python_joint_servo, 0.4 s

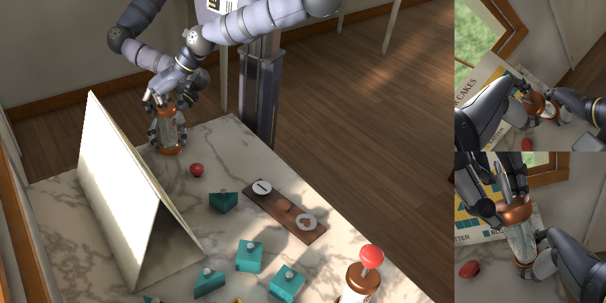R joints 55 9 -103 103 -8 -93 160, 477 95 19, 51 55 -67, 76 -64 5, 59, tips 16 9 124, 24 83 125, 7 83 125, -10 43 56, -22 42 51. L joints 117 40 -130 123 60 -36 62, 478 97 145, 0 0 -100, -79 61 0, 52, tips 15 -14 124, 23 -81 125, 6 -80 125, -10 -42 56, -22 -41 51. Torso joints 739. Base. Camera 1091 816 787, -59 -48 -65, -63 77 0
right.servo_j([0.958, 0.153, -1.801, 1.798, -0.131, -1.620, 2.794])
right.gripper.move(0.059)
right.move_thumb(0.016, 0.009, 0.124)
right.move_index(0.024, 0.083, 0.125)
right.move_middle(0.007, 0.083, 0.125)
right.move_ring(-0.010, 0.043, 0.056)
right.move_little(-0.022, 0.042, 0.051)
left.servo_j([2.044, 0.704, -2.271, 2.146, 1.040, -0.630, 1.078])
left.gripper.move(0.052)
left.move_thumb(0.015, -0.014, 0.124)
left.move_index(0.023, -0.081, 0.125)
left.move_middle(0.006, -0.080, 0.125)
left.move_ring(-0.010, -0.042, 0.056)
left.move_little(-0.022, -0.041, 0.051)
torso.move(0.739)
base.move(0.000, 0.000, 0.000)

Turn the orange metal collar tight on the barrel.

right.servo_j([0.959, 0.150, -1.801, 1.796, -0.129, -1.621, 2.791])
right.gripper.move(0.044)
right.move_thumb(0.016, 0.040, 0.119)
right.move_index(0.022, 0.067, 0.123)
right.move_middle(0.007, 0.069, 0.122)
right.move_ring(-0.011, 0.042, 0.056)
left.servo_j([2.106, 0.683, -2.377, 2.025, 1.686, -0.373, 0.137])
left.gripper.move(0.037)
left.move_thumb(0.016, -0.031, 0.121)
left.move_index(0.023, -0.072, 0.125)
left.move_middle(0.006, -0.071, 0.123)
left.move_ring(-0.011, -0.044, 0.055)
left.move_little(-0.022, -0.042, 0.051)
torso.move(0.738)
